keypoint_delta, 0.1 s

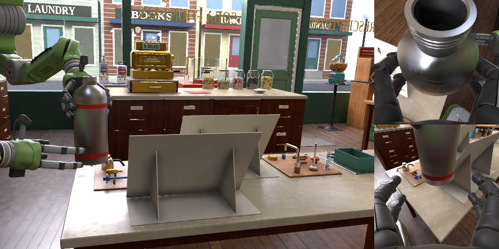R -323 265 832, 46 24 86, 88 0 -47, 114, tips 18 -65 147, 18 65 147, -18 65 147, -18 -65 147. L -271 164 932, 45 64 -62, -81 0 -59, 83, tips 19 51 147, 18 -48 147, -18 -49 146, -18 50 147. Base. Camera 493, 1 21 98, 100 -3 0

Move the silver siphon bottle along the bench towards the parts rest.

R499518501501500501501500501i500500500m500500500r500500500 L499518501513500509489500492t500477498i501541492m501543491r501458493 B500500500
